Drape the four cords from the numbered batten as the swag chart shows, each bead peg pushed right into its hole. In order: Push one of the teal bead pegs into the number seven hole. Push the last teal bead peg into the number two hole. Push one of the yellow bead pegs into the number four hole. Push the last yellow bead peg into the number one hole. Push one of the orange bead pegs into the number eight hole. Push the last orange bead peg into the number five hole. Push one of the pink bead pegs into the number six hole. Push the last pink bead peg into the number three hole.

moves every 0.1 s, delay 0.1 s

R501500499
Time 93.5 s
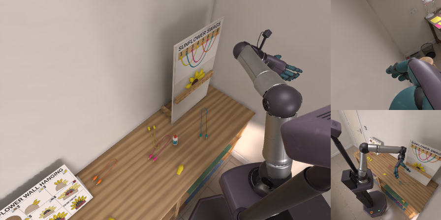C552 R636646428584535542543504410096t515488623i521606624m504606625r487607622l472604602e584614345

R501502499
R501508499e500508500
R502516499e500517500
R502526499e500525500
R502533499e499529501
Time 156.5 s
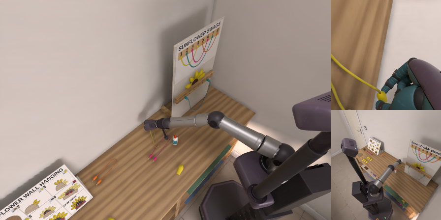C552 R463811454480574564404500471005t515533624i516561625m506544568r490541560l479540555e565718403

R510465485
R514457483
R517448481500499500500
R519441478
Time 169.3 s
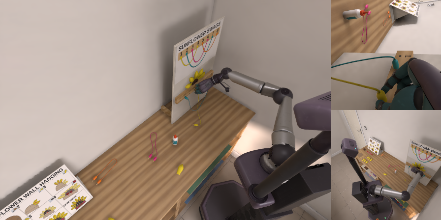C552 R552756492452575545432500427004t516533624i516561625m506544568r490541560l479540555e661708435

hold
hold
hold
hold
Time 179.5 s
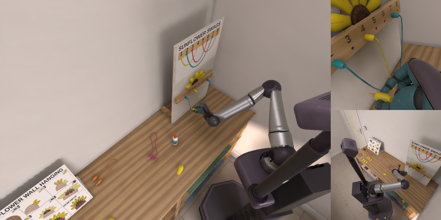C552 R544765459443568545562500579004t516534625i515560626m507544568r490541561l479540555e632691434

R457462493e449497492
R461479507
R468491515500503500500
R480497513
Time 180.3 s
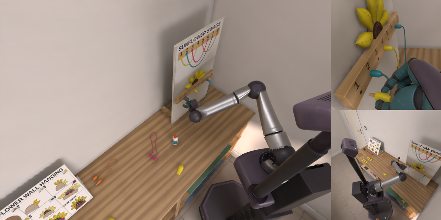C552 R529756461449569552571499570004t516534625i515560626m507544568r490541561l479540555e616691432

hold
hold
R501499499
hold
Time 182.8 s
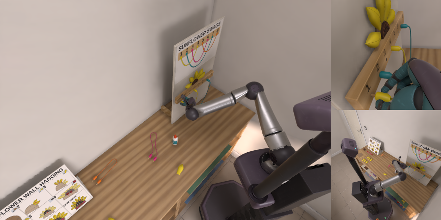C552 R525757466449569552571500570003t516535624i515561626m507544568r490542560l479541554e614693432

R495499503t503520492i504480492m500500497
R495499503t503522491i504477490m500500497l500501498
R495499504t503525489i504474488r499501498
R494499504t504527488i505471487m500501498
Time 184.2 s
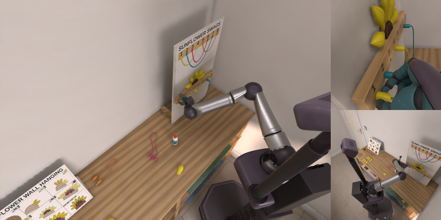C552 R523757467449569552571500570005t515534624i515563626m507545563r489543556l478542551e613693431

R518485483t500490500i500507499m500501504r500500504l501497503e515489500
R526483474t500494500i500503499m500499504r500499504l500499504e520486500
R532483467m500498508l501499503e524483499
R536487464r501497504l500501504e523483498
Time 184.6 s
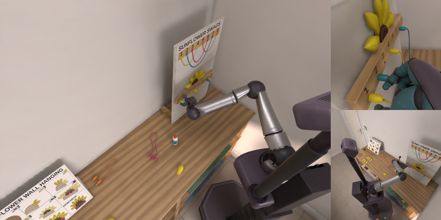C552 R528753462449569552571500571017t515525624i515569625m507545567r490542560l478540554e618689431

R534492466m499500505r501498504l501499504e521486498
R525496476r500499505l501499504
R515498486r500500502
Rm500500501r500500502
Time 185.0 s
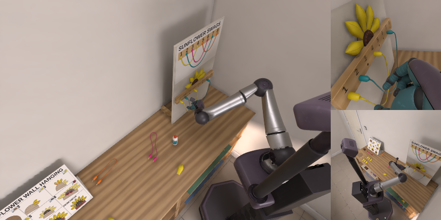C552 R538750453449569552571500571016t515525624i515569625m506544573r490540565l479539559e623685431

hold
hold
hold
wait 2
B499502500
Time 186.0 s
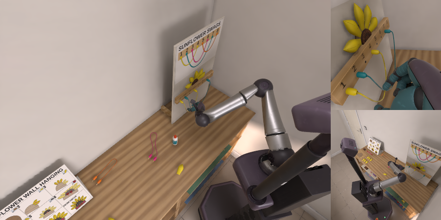C552 R535750448449569552571500570016t515525624i516569625m506543574r490540566l479539560e619685426

B476536499
B472542499
B469548500
B466552500
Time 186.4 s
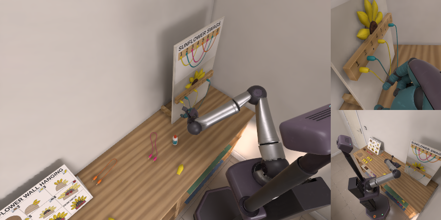C552 R520750434449569552571500570016t515525624i516569625m506543574r490540566l479539560e605685412

B463555499
B461558499
B460560499
B459561499
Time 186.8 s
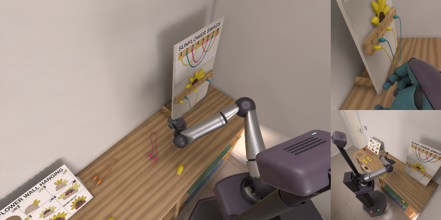C552 R500750413449569552571500570016t515525624i516569625m506543574r490540566l479539560e585685392

B459561499
B460560499
B462558500
B464555500
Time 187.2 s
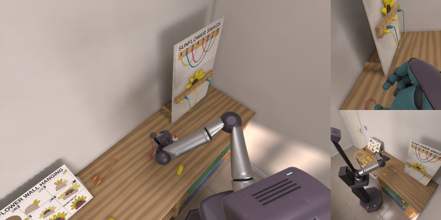C552 R479750392449569552571499570016t515525624i516569625m506543574r490540566l479539560e564685370

B467550499
B470545499
B474540499
B478534500
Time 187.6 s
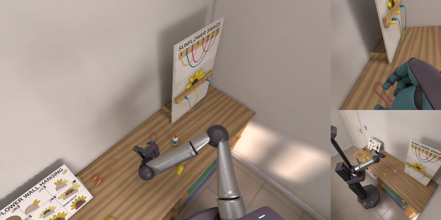C552 R463750376450569552572499570016t515525624i516569625m506543574r490540566l479539560e548685354

B482527500
B487520500
B492512499
hold
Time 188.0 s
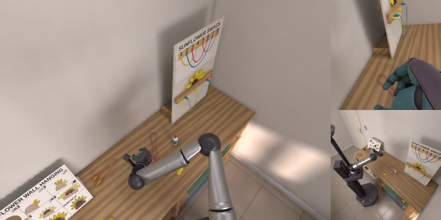C552 R455750369450569552572499570016t515525624i516569625m506543574r490540566l479539560e541685347

hold
hold
hold
hold
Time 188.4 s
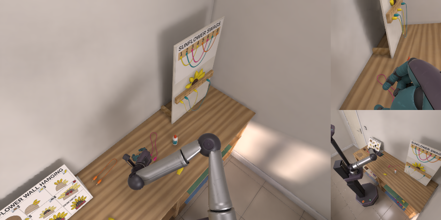C552 R456750369450569552572500570016t515525624i516569625m506543574r490540566l479539560e541685347

hold
hold
R500500499
R491507498500498500500
R481516496500495500500
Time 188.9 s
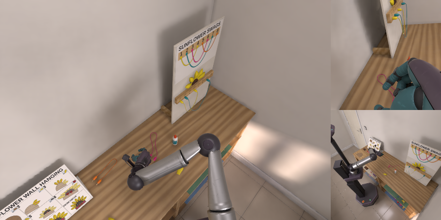C552 R455750369449569552572500570016t515525624i516569625m506543574r490540566l479539560e540685347

R469527495500487500500
R461533495499478499500
R457537496499467499500
R455538496499459498500e509521509
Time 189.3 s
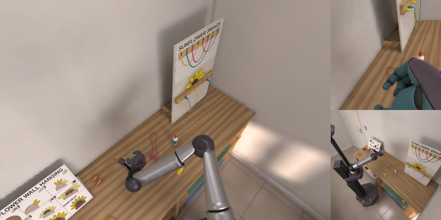C552 R443760367441570541557500582016t515525624i516569625m506543574r490540566l479539560e535690348

R454540497499454498500e516523511
R454540496499452498500e514525510
R453539496500451498500e510525509
R453539496500451498500e502525507
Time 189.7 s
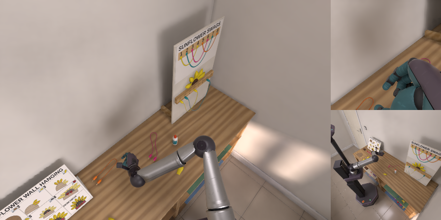C552 R428773365431572508512500599016t515525624i516569625m506543574r490540566l479539560e539698351

R452539497501451498500e491522504
R451540496501451498500e475517499
R451541496501451498500e455511492
R451540496501452498500
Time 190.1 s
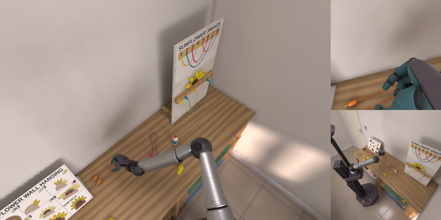C552 R412786363438574474461500592016t515525624i516569625m506543574r490540566l479539560e532703351

R451541496501454499500
R453541494502458500500
R460543492502467500500
R469545489502477499500
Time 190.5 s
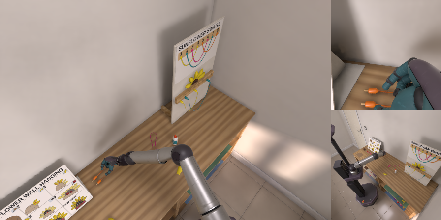C552 R398800361456575450425500566016t515525624i516569625m506543574r490540566l479539560e510711343

R479543489501487499500
R487538490501494500500
R494526493
hold
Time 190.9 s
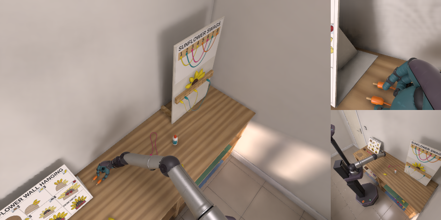C552 R393812358463575446418500557016t515525624i516569625m506543574r490540566l479539560e501725338

hold
hold
hold
hold
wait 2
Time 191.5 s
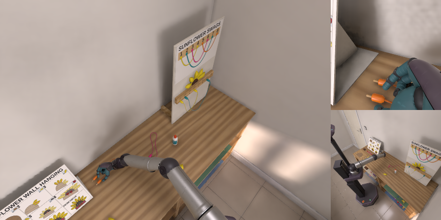C552 R392814357463575446418500557016t515525624i516569625m506543574r490540566l479539560e501727338

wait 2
R494505496
R488512494
R487519492
R491521494
R496517496
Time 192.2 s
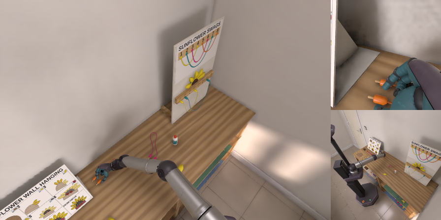C552 R389818356463575446418500557016t515525624i516569625m506543574r490540566l479539560e497733334

R500512498500501500500
R501507498
hold
hold
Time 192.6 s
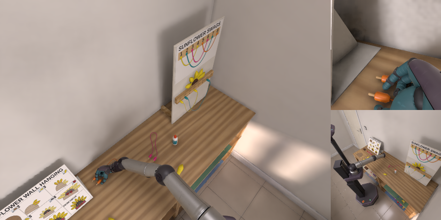C552 R388822355462575446418500557016t516525624i516569625m506543574r490540566l479539560e496736333

hold
Rt499504500i499497500
hold
Ri500497500
R501501499t499503500i500496500
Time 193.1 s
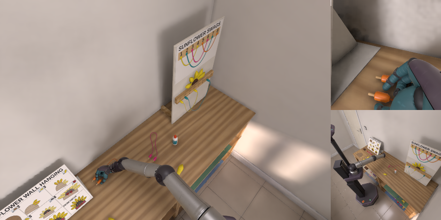C552 R388822355462575446418500557012t516528624i515568625m506543574r490540566l479539560e496736333

Rt499503500i500496500
Rt499503500i500496500
R501501499t499504500i500495500
R500501499t499504500i500495500
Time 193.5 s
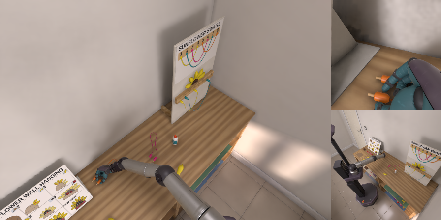C552 R388822356462575446418500557008t516531624i515564626m506543574r490540566l479539560e496736333

R500500499t499504500i500495500
R501498499t499504500i501494500
R501493498t499501500i500498500
R502486498t500505498i501494498m500500499r500501499l500501499
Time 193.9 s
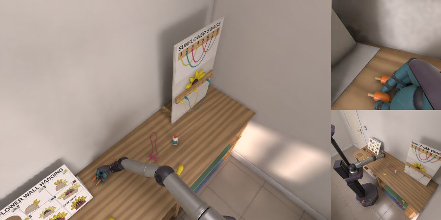C552 R388822356462575446418500557004t516533625i516561626m506544574r490540566l479539560e495736333

R501475499t500506498m500500497r500500497l500500497
R502465500t500505498i500496498
R502466500i500497499m500500497r500500497l500500497
R502476499t501504499m500500497r500500498
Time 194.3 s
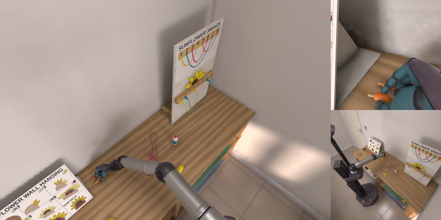C552 R388813356462575446418500557004t515533624i516560625m506544571r491540563l479539556e497728335

Rm500500497r500501498l500501499
hold
hold
hold
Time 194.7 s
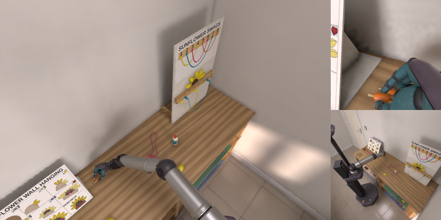C552 R388811356462575446418500557004t516533624i516560626m506544568r491541561l478540555e497725336

R509488496
R517476492
R527461488500504500500
R535452484500509500500
R541444480500518500500
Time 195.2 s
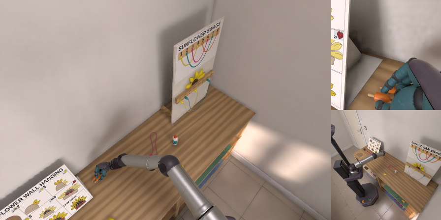C552 R392804354461575447419500559004t516533624i516560626m506544568r491541561l478540555e505713341

R546440477500526500500
R550436474500535499500
R553433471500541499500
R554429470500545499500e547460501
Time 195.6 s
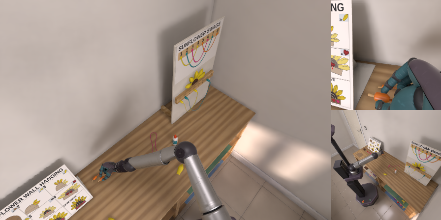C552 R405785348447575460440500580004t516533624i516560626m506544568r491541561l478540555e526697348

R554428470500548500500
R554428470500549500500
R553429470500549500500
R553429470500550500500e488445466
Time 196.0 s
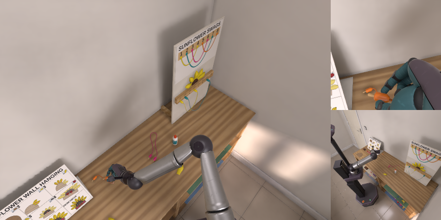C552 R421763341435575491486500599004t516533624i516560626m506544568r491541561l478540555e533681343

R552430470500550500500e483450463
R551429470500550500500e481456462
R549429470500549499500
R547432472500543499500e490454453
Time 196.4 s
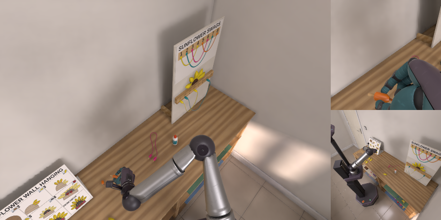C552 R437741334439575525538500592004t516533624i516560626m506544568r491541561l478540555e529666332

R544435474500536499500e502447443
R539442477500525500500e515449445
R534449480500516500500e523457450
R524465486499509500500e521471465
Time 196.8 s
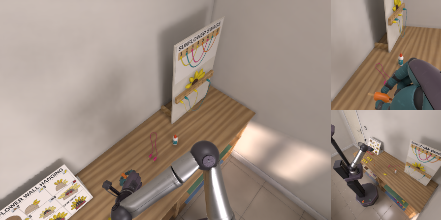C552 R451722327453575546569499572004t516533624i516560626m506544568r491541561l478540555e532651316

R514480492
hold
hold
hold
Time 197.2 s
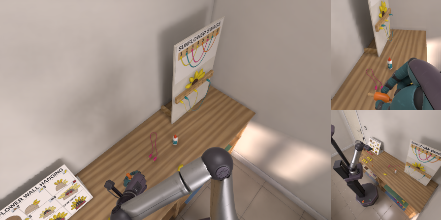C552 R456715325455576548573500569004t516533624i516560626m506544568r491541561l478540555e536647310

hold
hold
B501499500
B503495500
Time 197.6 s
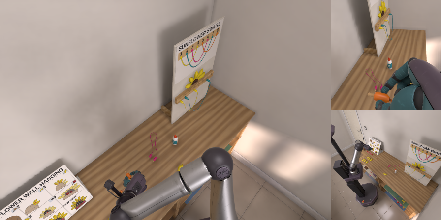C552 R456715325455576548573500568004t516533624i516560626m506544568r491541561l478540555e536647310

B507488500
B512481500
B517474500
B521468500
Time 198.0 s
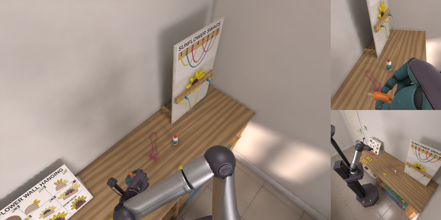C552 R460715329455576548573500568004t516533624i516560626m506544568r491541561l478540555e542646316

B525462500
B528457500
B532452501
B534447501
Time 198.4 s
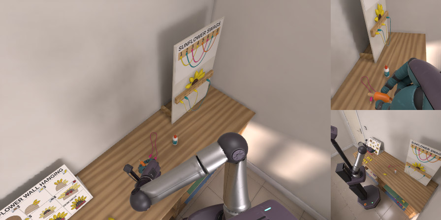C552 R474715343455576548573500568004t516533624i516560626m506544568r491541561l478540555e557646331

B536443500
B538441500
B540439500
B540438500
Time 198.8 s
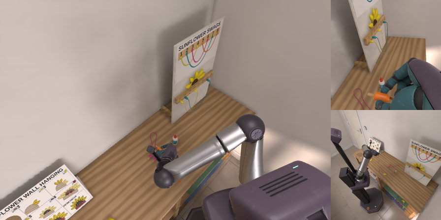C552 R495715362455576548573500569004t516533624i516560626m506544568r491541561l478540555e577647351

B540438500
B540438501
B540439501
B538441500
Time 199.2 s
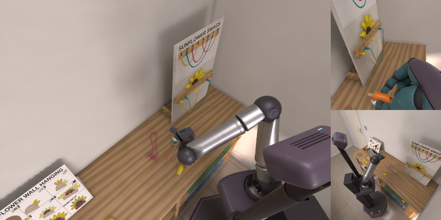C552 R517715384455576547573500569004t516533624i516560626m506544568r491541561l478540555e599647372

B536445500
B534448500
B531452500
B528457500
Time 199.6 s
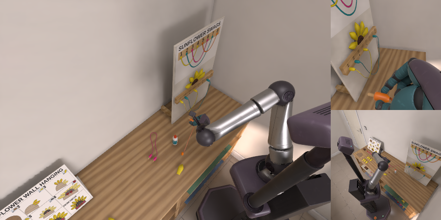C552 R536715403455576547573500569004t516533624i516560626m506544568r491541561l478540555e618647391

B524463500
B520469500
B516475500
B512482500
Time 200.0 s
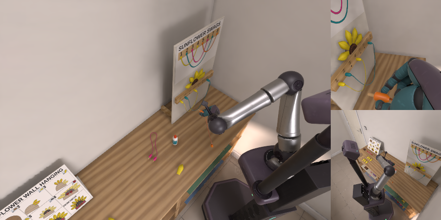C552 R549715415455576547573500569004t516533624i516560626m506544568r491541561l478540555e630647402

B507489500
hold
hold
hold
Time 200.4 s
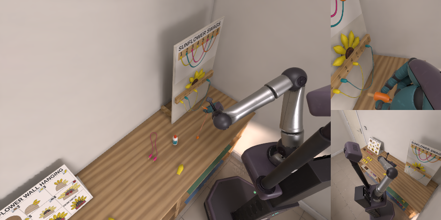C552 R552715418455576547573500569004t516533624i516560626m506544568r491541561l478540555e632647404

R501499500
hold
hold
hold
